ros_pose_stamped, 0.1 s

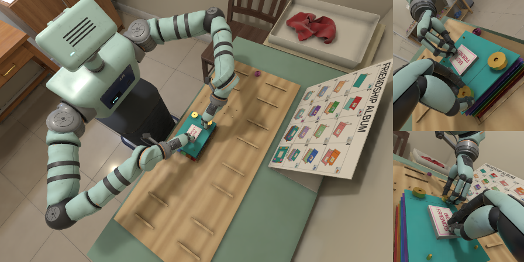R 510 -24 866, 0 48 -88, 62 69 38, 0, tips 12 36 103, 18 42 105, 3 41 104. L 547 78 860, 0 0 -100, 6 100 0, 17, tips 17 -24 104, 18 -55 105, 3 -52 104. Base. Camera 739 -164 1551, -29 24 -93, 84 53 -13
right_pose: {position: {x: 0.5102, y: -0.0238, z: 0.8656}, orientation: {x: -0.319, y: -0.915, z: -0.234, w: 0.081}}
right_gripper: {position: 0.0000}
right_thumb: {thumb_x: 0.0116, thumb_y: 0.0358, thumb_z: 0.1035}
right_index: {index_x: 0.0185, index_y: 0.0420, index_z: 0.1052}
right_middle: {middle_x: 0.0033, middle_y: 0.0408, middle_z: 0.1039}
left_pose: {position: {x: 0.5471, y: 0.0777, z: 0.8600}, orientation: {x: -0.031, y: -1.000, z: 0.001, w: 0.000}}
left_gripper: {position: 0.0172}
left_thumb: {thumb_x: 0.0174, thumb_y: -0.0240, thumb_z: 0.1038}
left_index: {index_x: 0.0177, index_y: -0.0555, index_z: 0.1052}
left_middle: {middle_x: 0.0032, middle_y: -0.0523, middle_z: 0.1040}
base: {forward: 0.0000, left: 0.0000, turn_left: 0.000}

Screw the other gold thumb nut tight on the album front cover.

right_pose: {position: {x: 0.5105, y: -0.0238, z: 0.8637}, orientation: {x: -0.319, y: -0.915, z: -0.233, w: 0.082}}
right_thumb: {thumb_x: 0.0121, thumb_y: 0.0380, thumb_z: 0.1026}
right_index: {index_x: 0.0183, index_y: 0.0399, index_z: 0.1052}
right_middle: {middle_x: 0.0032, middle_y: 0.0414, middle_z: 0.1044}
left_pose: {position: {x: 0.5468, y: 0.0772, z: 0.8594}, orientation: {x: -0.066, y: -0.998, z: 0.001, w: 0.001}}
left_gripper: {position: 0.0022}
left_thumb: {thumb_x: 0.0092, thumb_y: -0.0472, thumb_z: 0.0947}
left_index: {index_x: 0.0170, index_y: -0.0360, index_z: 0.0980}
left_middle: {middle_x: 0.0041, middle_y: -0.0475, middle_z: 0.1016}
